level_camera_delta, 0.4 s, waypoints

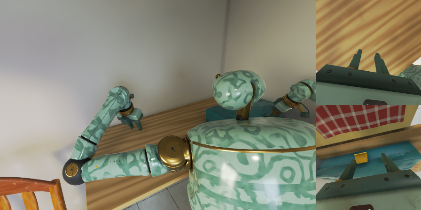R 583 443 732, -20 89 41, -89 1 -46, 73. L -138 391 642, 15 93 35, 92 0 -40, 38. Base. Camera 544, -3 40 92, 100 8 0

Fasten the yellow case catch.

R456486492490500495524 L499500500500500500500
